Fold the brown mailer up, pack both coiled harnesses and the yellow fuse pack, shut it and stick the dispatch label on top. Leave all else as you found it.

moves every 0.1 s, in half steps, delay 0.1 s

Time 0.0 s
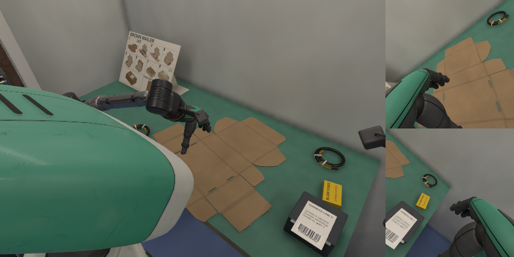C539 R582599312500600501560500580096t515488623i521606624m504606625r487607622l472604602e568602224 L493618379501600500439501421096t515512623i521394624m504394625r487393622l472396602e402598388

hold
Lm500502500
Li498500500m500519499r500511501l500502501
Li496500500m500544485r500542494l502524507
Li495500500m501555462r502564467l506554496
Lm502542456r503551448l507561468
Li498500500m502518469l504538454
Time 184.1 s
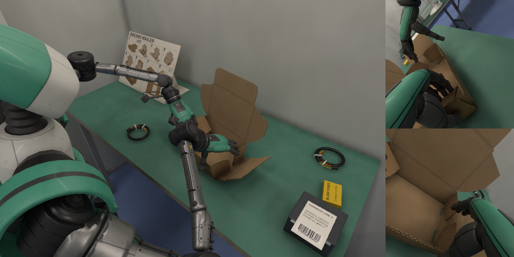C539 R509649387509599506584489553096t515480620i521612621m504613621r487614618l473608600e493638293 L480656429509600500447505584042t515480625i521422625m504423625r487429622l472426609e384595464

R505494505502498496500t501493495i500508494m500507495r500506495 Lt499498499
R507500505502496496500t500497498l499503497 Li500501500
R509506505503496494500t498499499 Lt499499500
R509508505505496495500 Lt500496500i500502500
R507510505504496496500l500501499 Lt500493499i500503500
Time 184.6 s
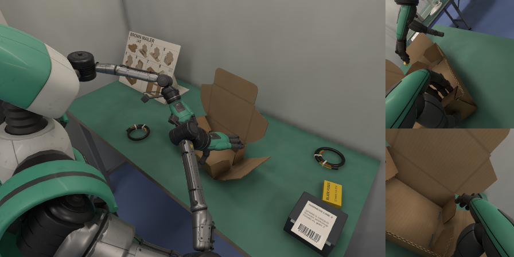C539 R510648388512599507583486555096t516469612i521624612m504625613r487625609l471620589e493637292 L480656429509600500447505584042t515480624i521422625m504423625r487429622l472426609e384595464

R507508505502496496500
R507510505503496494500 Lt500496499
R506512503502496496500 Lt499497500i501502500
R502512502502498498500 Lt499498500
R500510502
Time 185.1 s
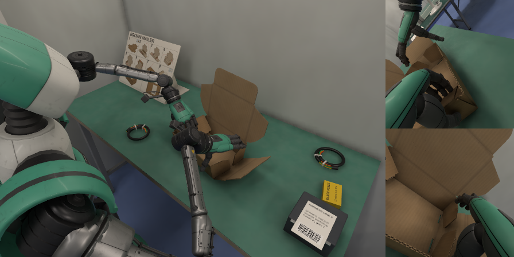C539 R512651390516598511580481557096t515469612i521624612m504625613r487625609l471621588e492638290 L480656429509600499447505585041t515479624i521422626m504423625r487429622l472426609e384595464

Lt500498499
Lt500499500
Li500501500
Lt500497500i500502500
hold
Lt499498499
R502502498498502504500
R504506496495504507500 Lt499499500
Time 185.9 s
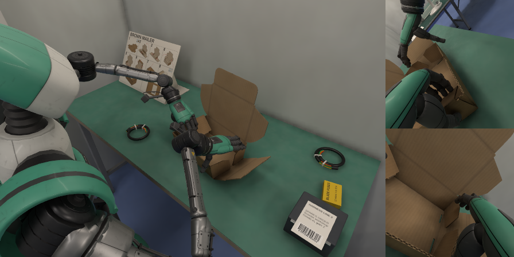C539 R512652390516598512580480557096t515469612i521624612m504625613r487625609l471621588e492638289 L480656429509600500447505584042t515479625i521422626m504423625r487429622l472426609e384595464

R502506496495504507500 Lt500497500
R496506498495502505500 Lt500494499i500503499
R495504495
R493506495498498502500m500498501 Lt500496499
R493506493 Lt500497500i500502500
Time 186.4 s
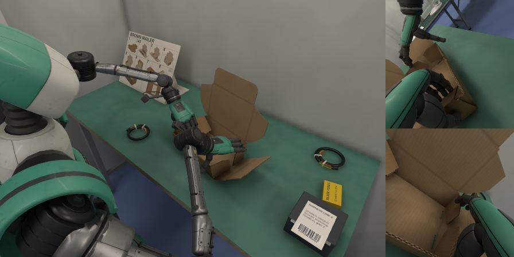C539 R512653389512599508582486556096t515469612i521624612m504628612r487625609l471621588e492638291 L480656429509600500447505584041t515479624i521423625m504423625r487429622l472426609e384595464

R493506495498500504500m500495502 Lt500495499
R493506495498500504500m500494503 Lt500494499i500503500
R493506495498498504500m500494503
R495506495m500493503 Lt500495499
Rm500492504 Lt500496500
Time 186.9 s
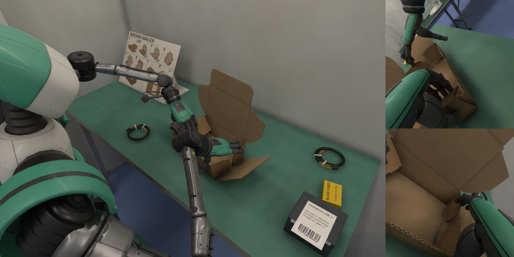C539 R510654388511599507581487557096t515469612i521624612m504628611r487625609l471621588e492639289 L480656429509600500447505584041t515478624i521422625m504423625r487429622l472426609e384595464

hold
Rm500491504
Lt500497499
Rm500491504 Lt500498499i500502500
Rm499491504
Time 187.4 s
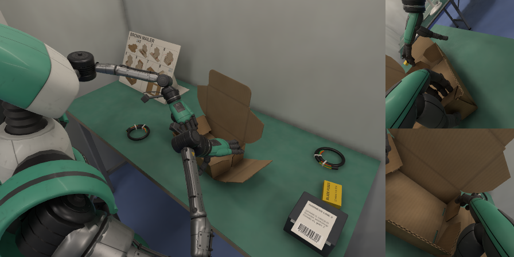C539 R510654388511599507581487557096t515469612i521624612m504627612r487625609l471621588e492639289 L480656429509600500447505584041t515479624i521423625m504423625r487429622l472426609e384595464

R500504500t500503502i500495504m499492505r500497503l501497503
R502500502t500508505i500493505m500490507r500492507l501492508 Lt500494499i500503500
R506498503498502504500t500512507i500493505m500487509r500489508l501490509 Lt500492499i500504500
R507498505i500493504m500493504r500494504l500496504
R507500505i500494503m500492504r500496502l500497502 L500500500
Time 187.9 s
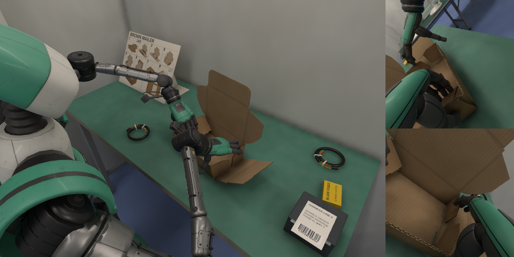C539 R510653388511599507581487557096t515473615i521619616m504624615r487620614l471616593e492638290 L480656429509600500447505585041t515479624i521423625m504423625r487429622l472426609e384595464

R508500503t500499500i500498501m500496501l500499501 Lt500495499
R508498503t500497498i500496502m500495502 Lt500497500i500503500
Rt500508502i500491504m500492504 Lt500498500
Rt501520505i500486505m500488504 Lt500498500i500502500
Rt501520505m500488504 Lt500499500i500501500
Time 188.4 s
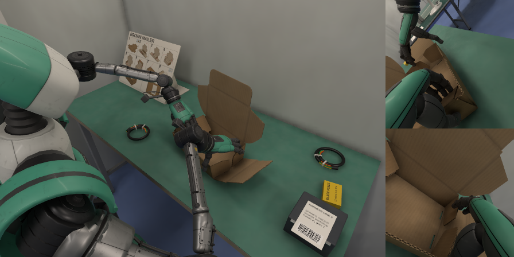C539 R512652389510599507581488557096t515480619i521610621m504618618r488614617l472611597e493638292 L479656429509600500447505585041t515479624i521423626m504423625r487429622l472426609e384595464

R500504500
Rt500505502i500496503m500488506r500487504l500490507 Lt500499500
Rt500494499i500500502m500495504r500486504l500489507 Lr500499500
Rt500491498i500501501m500498503 Lt499499500
Rt500491498i500509496m500506498r500509497l500507496
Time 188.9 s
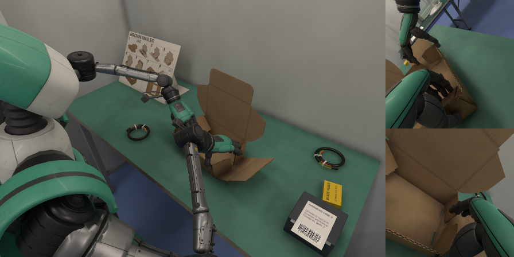C539 R512651389510599507581488557092t515495623i521600626m504605624r488604620l472603603e493638292 L479656429509600500447505584042t516480624i520422626m504424625r487429622l472426609e384595464

Rt500491497i500513494m500507497r500511498l500508495
Rt500492497i500511495m500510496r500511497l500509494 Li501501500
Rm500508497
Rm501506498
Rm501504499
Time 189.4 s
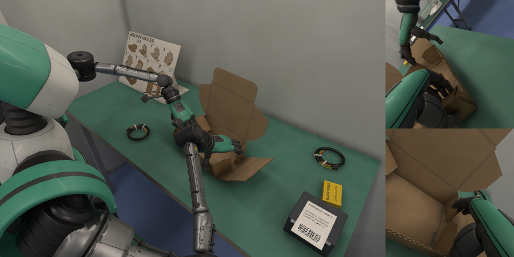C539 R512652389510599506581488557096t515482619i521612621m503614621r487614618l472611598e493638292 L479656429509600500447505584042t515480625i521422626m504424625r487428622l472426609e384595464

R500500502500500502500m501500500 Lt500499500
R498488500m500497501
R496468496e512486503
R496456498500492500500
R502454500498480498500m500499501
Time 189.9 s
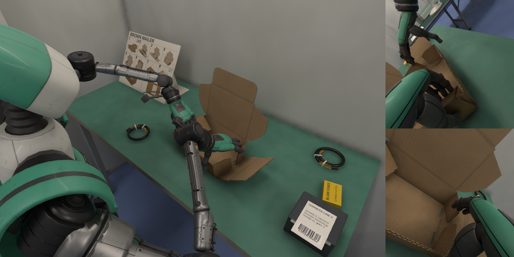C539 R512649389509599506582489557096t515481619i521612621m504615621r487614618l472611597e494637292 L480656429509600500447505584042t516480625i521422626m504424625r487428622l472426609e384595464

R508462503498470496500
R512472503499464494500
R511482505498462496500
R513486508499464494500
R513488508497464494500
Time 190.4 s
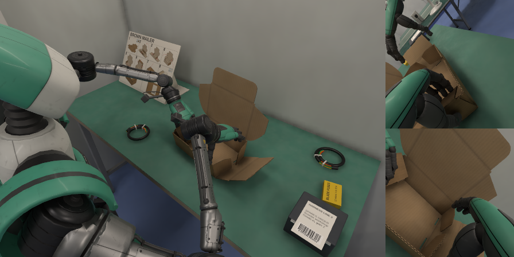C539 R514640390511599507563487576096t515481619i521612621m504614622r487614618l472611597e496632290 L480656429509600500447505585042t516480625i521422626m504424625r487428622l472426609e384595464

R515490508497464492500
R513492508497464490500
R513494508497464490500
R513494506497466488500
R515496506495466487500
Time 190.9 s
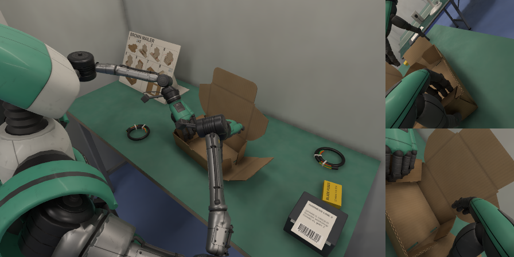C539 R517638392516598509536486592096t515481619i521612621m504614622r487614618l472611597e498629288 L480656429509600500447505584042t516480625i521422626m504424625r487428622l472426609e384595464

R513498508496466485500
R513500510496466485500
R515500508496466483500
R515500506496466483500
R513500506496468483500
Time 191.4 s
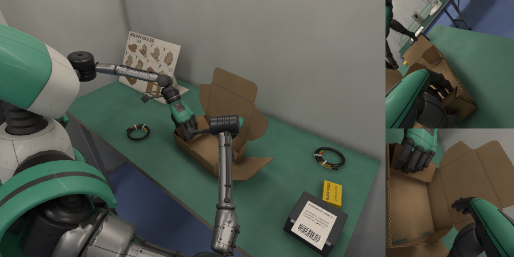C539 R521638394527596512501487599096t515481619i521612621m504614622r487614618l472611597e499627288 L480656429509600500447505584042t516480625i521422626m504424625r487428622l472426609e384595464

R513502508496468483500
R513502508496468483500
R515502508496466483500
R515502506496466483500
R515502506496468483500
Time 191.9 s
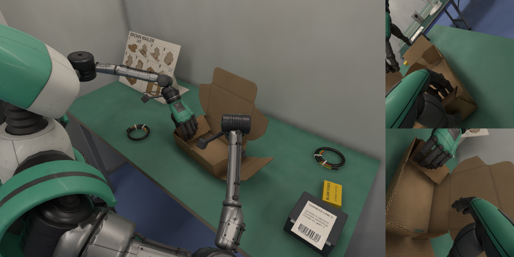C539 R526638396537591518469494595096t515481619i521612621m504614622r487614618l472611597e500625289 L480656429509600500447505584042t516480625i521422626m504424625r487428622l472426609e384595464

R515502506496468483500
R515502508496468481500
R511500505496474485500
R506500503
hold
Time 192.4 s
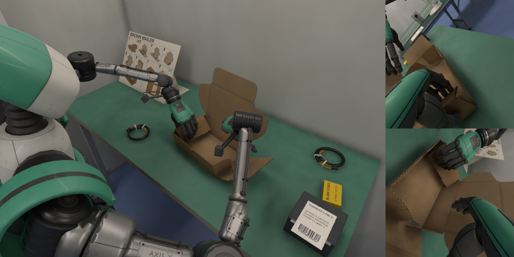C539 R530638398544585527444504582096t515481619i521612621m504614622r487614618l472611597e501624293 L480656429509600500447505585042t516480625i521422626m504424625r487428622l472426609e384595464

R500500500500500500500
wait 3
Rt500501501i500498501m500499500r500499500
Rt500505504i500496503m500496502r500497501l500499501
Rt500506504i500494503m500494503r500495503l500496503
Rt500507503m500494503r500494503l500494504
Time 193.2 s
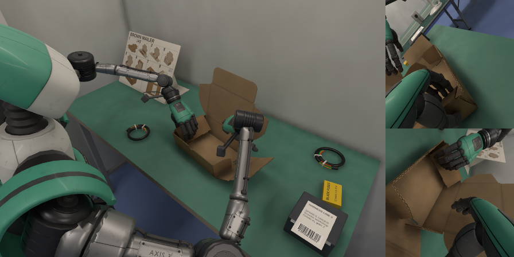C539 R530638399545585527442504582096t515483621i521610622m504611623r488612618l472611598e501624293 L480656429509600500447505585042t516480625i521422626m504424625r487428622l472426609e384595464

Rt500504501r500495503l500495504
hold
hold
hold
hold
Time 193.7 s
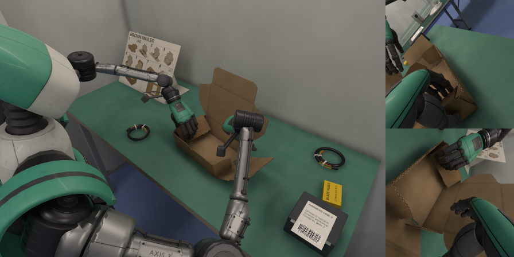C539 R530638399545585527442504582096t515488623i521606624m504606625r488607622l472603603e501624293 L480656429509600500447505585042t516480625i521422626m504424625r487428622l472426609e384595464

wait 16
R500508500t500509502i500491502m500496501r500497500l500497502
R500516500t500515502i500486502m500490501r500491500l500493504
R500520498t500517501i500484501m500488500r500489500l501490505
R500520498t500512500i500488500m500489500r500489500l501490504
R502520500t500511500i500489500m500489500r500489500l501490503e499500494
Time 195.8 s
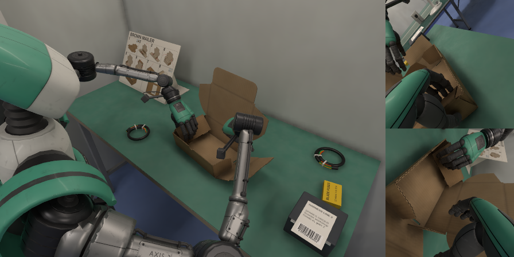C539 R530641398544585527442504582078t515502625i521593626m504597626r488598622l472597606e501625292 L480656429509600500447505584042t516480625i521422626m504424625r487428622l472426609e384595464

R502520500t500512500i500488500m500488500r500489500l500490502
R502518500t500513500i500488500m500488500r500489500l500488500
R500518500t500505500i500490500m500488500r500488500l500489500
R500516500t500502500i500495500m500489500r500488500l500497500
R500514500t500502500i500497500m500495500r500495500l500497500
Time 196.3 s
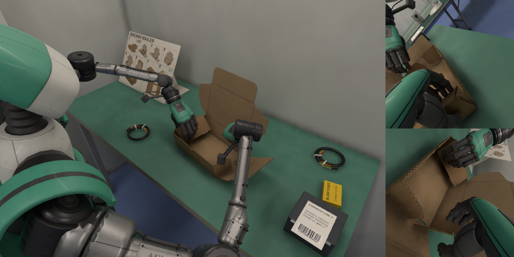C539 R530646399545585527442504582046t515518624i521576625m504581626r488583622l473580609e500626291 L480656429509600500447505584042t516480625i521422626m504424625r487428622l472426609e384595464

R500512500m500496500r500496500
R500512500t500500499m500499500l500497500
R500512500t500504499i500497499m500497499
R500512500t500502500i501500500m499500500
R498510500
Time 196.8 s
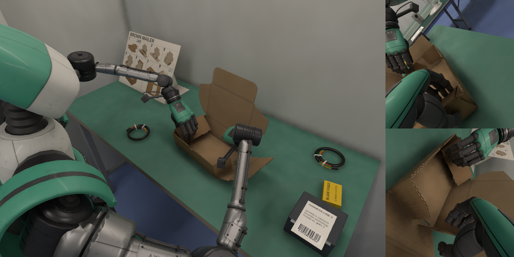C539 R530650399544585527442504582038t515519624i521572625m504573626r488573622l473575609e499627291 L480656429509600500447505585042t516480625i521422626m504424625r487428622l472426609e384595464

R498510500m500501500
R500510500i500501500
R502510500
R500510500
R500510500
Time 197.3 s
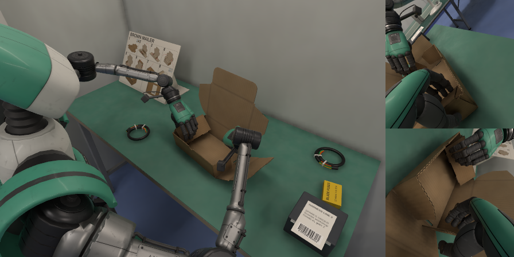C539 R530653399545585527442504582036t515522624i521572625m504573625r488573622l473575609e499628291 L480656429509600500447505584042t516480625i521422626m504424625r487428622l472426609e384595464

hold
hold
Rt500502500i500497500m500498500r500497500l500498500
Rt500505500i500495500m500495500r500494500l500496500
hold
